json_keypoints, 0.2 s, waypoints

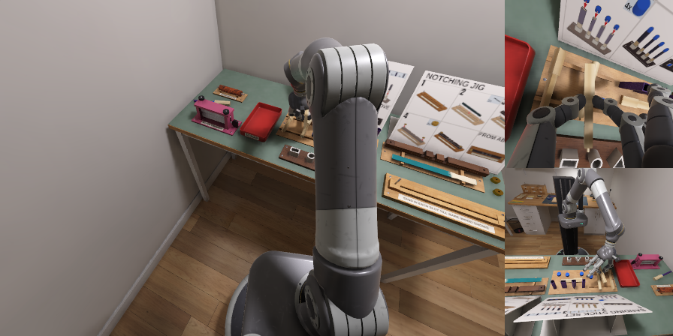R 753 31 88, 29 -26 -92, -7 -97 25, 7, tips 0 -16 175, 30 107 171, 0 14 177, -30 107 171. Base. Camera 12 166 716, 57 8 -82, 13 -99 0
{"arm": {"points": [718.1, 62.5, 198.5, 753.5, 44.2, 84.5, 751.6, 18.3, 91.3], "thumb": [0.0, -16.3, 174.9], "index": [30.3, 107.1, 170.7], "middle": [0.0, 13.9, 177.2], "ring": [-30.3, 107.1, 170.7]}, "base": [0.0, 0.0, 0.000]}

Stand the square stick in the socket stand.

{"arm": {"points": [703.5, 46.7, 212.6, 719.7, 16.6, 97.1, 722.4, -1.9, 104.1], "thumb": [0.0, 10.8, 161.0], "index": [30.3, 103.7, 172.1], "middle": [0.0, -27.1, 152.0], "ring": [-30.3, 103.7, 172.1]}}
